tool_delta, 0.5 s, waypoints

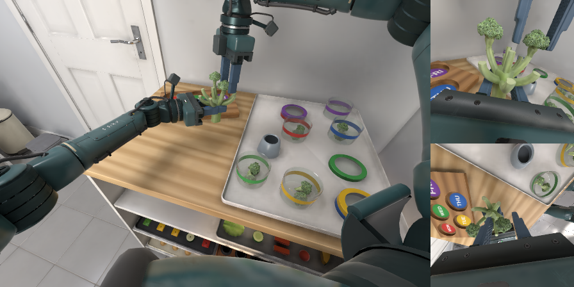R 34 220 463, -8 100 -5, 37 -2 -93, 42. L 14 299 489, 92 10 37, 37 0 -93, 33. Base. Head -21 43. Camera 1264, 0 69 73, 100 0 0

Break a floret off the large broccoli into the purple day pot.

R500500500500500500479 L500500499500500500487 B500500500
